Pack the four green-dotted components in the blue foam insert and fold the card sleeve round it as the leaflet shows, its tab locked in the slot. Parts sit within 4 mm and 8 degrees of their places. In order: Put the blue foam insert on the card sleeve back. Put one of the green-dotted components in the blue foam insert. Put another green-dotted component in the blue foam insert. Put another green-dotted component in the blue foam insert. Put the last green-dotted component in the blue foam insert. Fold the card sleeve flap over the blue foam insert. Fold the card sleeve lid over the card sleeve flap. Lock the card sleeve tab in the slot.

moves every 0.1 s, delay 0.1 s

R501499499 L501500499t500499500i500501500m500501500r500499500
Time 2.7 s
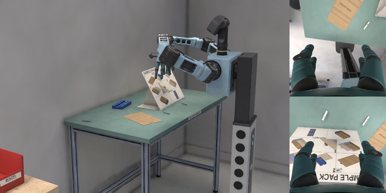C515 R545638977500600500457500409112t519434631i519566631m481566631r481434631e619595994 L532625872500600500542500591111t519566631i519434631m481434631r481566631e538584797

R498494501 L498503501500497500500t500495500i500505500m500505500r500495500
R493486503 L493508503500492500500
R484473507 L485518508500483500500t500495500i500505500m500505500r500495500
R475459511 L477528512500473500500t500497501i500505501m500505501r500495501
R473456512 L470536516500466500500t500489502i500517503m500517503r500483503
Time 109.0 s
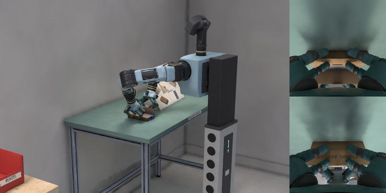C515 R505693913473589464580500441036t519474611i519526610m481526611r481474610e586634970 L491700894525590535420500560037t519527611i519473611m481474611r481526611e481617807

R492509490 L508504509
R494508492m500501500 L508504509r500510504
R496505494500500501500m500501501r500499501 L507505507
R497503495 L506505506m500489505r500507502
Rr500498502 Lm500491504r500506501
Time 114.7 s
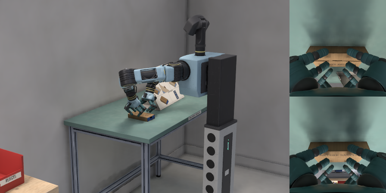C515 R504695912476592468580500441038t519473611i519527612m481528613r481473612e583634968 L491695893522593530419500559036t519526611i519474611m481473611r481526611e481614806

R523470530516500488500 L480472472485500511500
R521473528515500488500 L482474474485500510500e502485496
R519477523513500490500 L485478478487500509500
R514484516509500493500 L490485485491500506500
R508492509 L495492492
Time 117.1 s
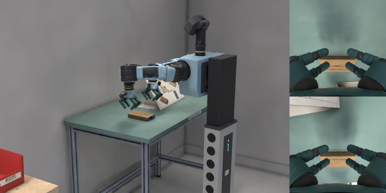C515 R515681926495600493580500440037t519474610i519527611m481526611r481473611e583620972 L480682879504600506419500559037t519527611i519474611m481473611r481526610e483608802

done
